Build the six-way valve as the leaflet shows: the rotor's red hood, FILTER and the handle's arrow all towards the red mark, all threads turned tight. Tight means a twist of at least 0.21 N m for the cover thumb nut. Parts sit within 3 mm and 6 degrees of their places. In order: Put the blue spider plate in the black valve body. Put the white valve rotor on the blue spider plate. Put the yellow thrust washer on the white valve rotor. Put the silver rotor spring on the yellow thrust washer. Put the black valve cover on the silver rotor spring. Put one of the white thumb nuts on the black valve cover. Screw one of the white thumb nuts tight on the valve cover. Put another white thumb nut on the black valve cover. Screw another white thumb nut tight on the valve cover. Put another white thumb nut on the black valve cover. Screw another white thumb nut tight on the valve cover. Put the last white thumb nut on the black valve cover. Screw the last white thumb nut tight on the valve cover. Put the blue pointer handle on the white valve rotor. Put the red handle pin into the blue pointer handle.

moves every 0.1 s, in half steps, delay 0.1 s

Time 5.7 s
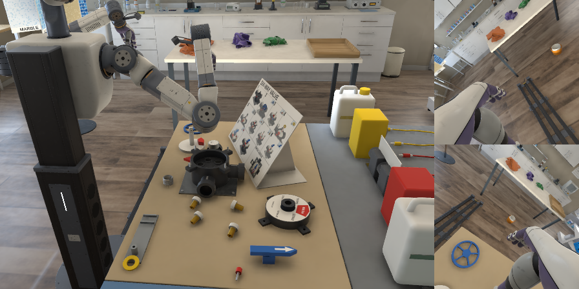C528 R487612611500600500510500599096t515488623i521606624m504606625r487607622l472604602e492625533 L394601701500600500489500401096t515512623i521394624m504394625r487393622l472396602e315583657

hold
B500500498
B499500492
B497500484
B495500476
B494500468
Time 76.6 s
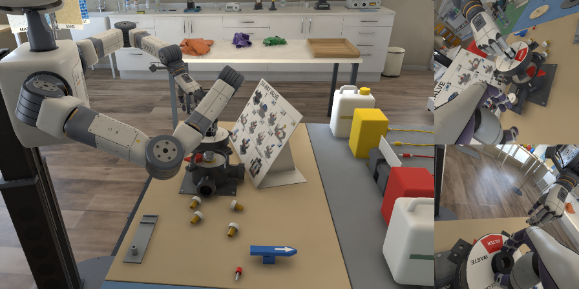C528 R494634521500600498441502581036t515520624i524571626m506572625r490543556l478541551e467615445 L474632568500600500429500570035t515478624i523429625m507428625r490460566l479460559e404574647

R500536500
R500538500
R500538500
R500532500
R500526500
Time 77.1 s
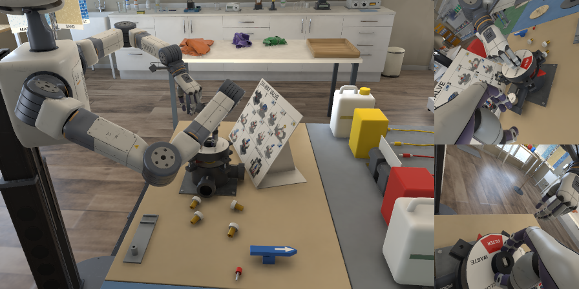C528 R494644521500600498441502581036t515520624i524571626m506572625r490543556l478541551e464620444 L474632568500600500429500570035t515478624i523429625m507428625r490460566l479460559e404574647

R500520500
R498518499
R500512500
hold
R500500500
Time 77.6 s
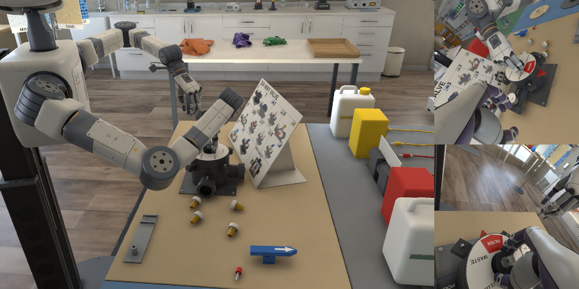C528 R494649521500600498441502581036t515520624i524571626m506571625r490543556l478541551e463621444 L474632568500600500429500570035t515478624i523429625m507428625r490460566l479460559e404574647

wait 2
Rt501512498i499492499m500495499
Rt500501500i500499500m500499500
Rt500498500i500502500m500502500
Rt500496500i500504500m500504500
Rt500492500i500511500m500509500r500499502l500499501
Rt500492500i500510500m500509500r500498504l500499504
Rt500496500i500506500m500506500r500496505l501498504
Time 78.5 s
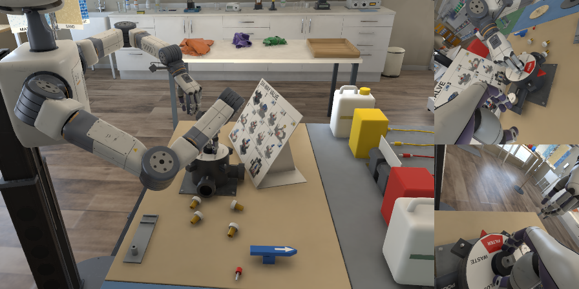C528 R494649521501600498441502581053t515512625i524580626m506580625r490542558l478541552e463621444 L474632568500600500429500570035t515478624i523429625m507428625r490460566l479460559e404574647

Rt500500499m500502500r500498506l501499505
R500494500t500502500r500500504l500500502
R500478500i500500499r500501503l500500502
R500460500r500500502l500500502
R500444500r500500502
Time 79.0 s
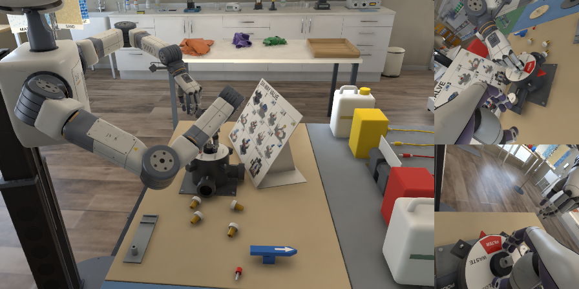C528 R494645521501600498441502581055t515512625i524581625m506582625r490541564l478540557e464620444 L474632568500600500429500570035t515478624i523429625m507428625r490460566l479460559e404574647

R500440500r500500502l500500502
R500450500
R499468502
hold
hold
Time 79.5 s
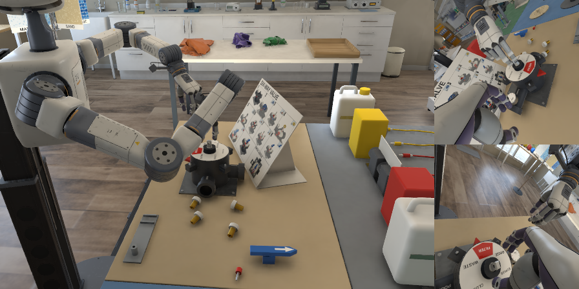C528 R494634521501600498441502581055t515512625i524582625m506582625r490541566l478539559e467615445 L474632568500600500429500570035t515478624i523429625m507428625r490460566l479460559e404574647

hold
Rm500499500
Rt500495500i498506501m499491497
Rt499486500i495515501m498474482
Rt500479499i494517500m499466464
Rt500481498i494515498m501475458
Rt500488498i495510497m501487471
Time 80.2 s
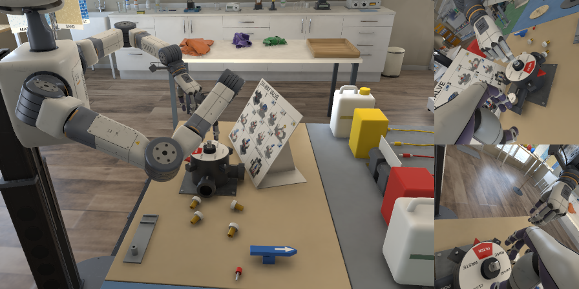C528 R494634521501600498441502581063t515496625i519598626m505550599r490541566l478539559e467615445 L474632568500600500429500570035t515478624i523429625m507428625r490460566l479460559e404574647

Ri497506498
Rm500498493
hold
hold
hold
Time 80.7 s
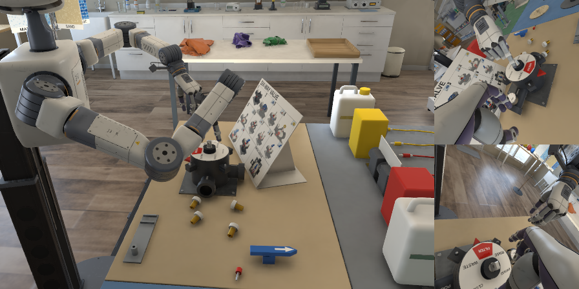C528 R494634521501600498441502581072t515488623i515606623m506543575r490541566l478539559e467615445 L474632568500600500429500570035t515478624i523429625m507428625r490460566l479460559e404574647

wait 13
R502498497501502498500t500502501i500498501 L501500503
R506494485504510493500t500517502i500482502 L497500517
R510490471508520486500 L494500534
R516484449513534475500t500513500 L487498557e448502521
R522478432516546465500t500508499i500490499 L484498574e438506522
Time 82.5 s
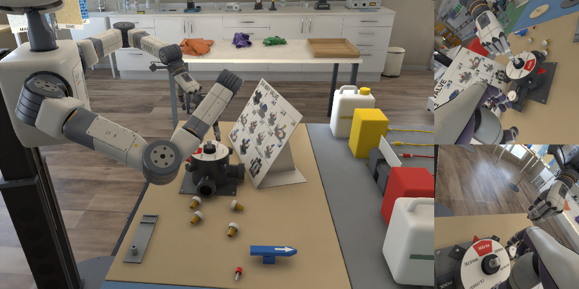C528 R496633518508600502449502586048t515503625i515589626m506543575r490541566l478540559e463617436 L473632573500600500429500570035t515478624i523429625m507428625r490460566l479460559e398574650

R526482420516554458500t500510500i500489500 L484498581e431508522
R528490417513558454500t500504500i500498500e433510386 L484500579e440508515
R529506420509558454500t501511500i501493500m500500498r500500499l501500499 L488500563
R530520425504554454500t500503500i500496500m500501500r499500500l501500501 L494500541
R527548435501550459500t500503500 L498500520
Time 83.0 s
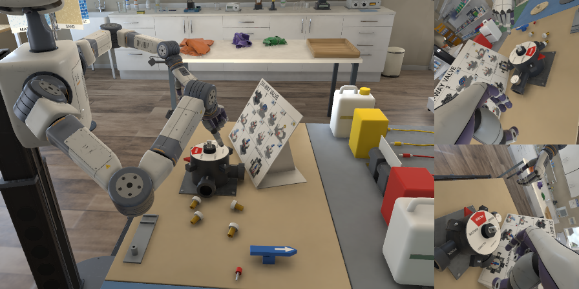C528 R504630497546589499497503600032t515514625i516579625m506543574r490541565l479539559e447620409 L469632591500600500429500570035t515478624i523429625m507428625r490460566l479460559e384576653

R523574442499544462500t500500499i500498500m500500501r500500501
R521600449496538467500t501509499i501490499m500500498r500500499l500500499
R520620454492534470500t500502500i499500500m501500500r501500500l500499500 L500500500
R518622462492532474500
R514610469493528480500i499505500m500500501r500500501
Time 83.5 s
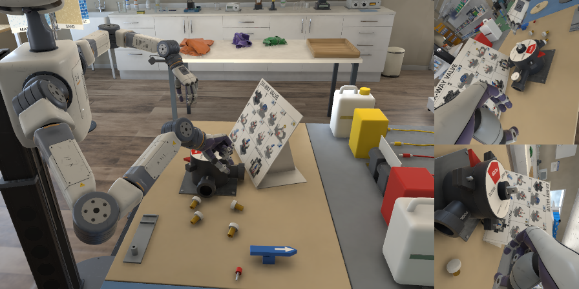C528 R511652483566571476533501594024t516520624i515573625m506544573r490540566l479539559e429632403 L469632593500600500429500570035t515478624i523429625m507428625r490460566l479460559e384576653

R508582479495518485500i500502500
R504558489
R502532497
R501514498498502499500
hold
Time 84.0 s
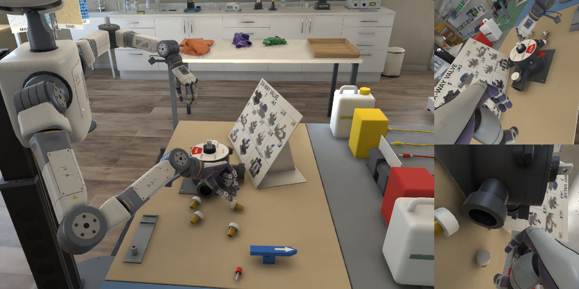C528 R513667478569564467543500590028t515517624i515576625m506544574r490540566l479539560e422639406 L469632593500600500429500570035t515478624i523429625m507428625r490460566l479460559e384576653

hold
hold
R500514500
R500528500501500503500
R499540502
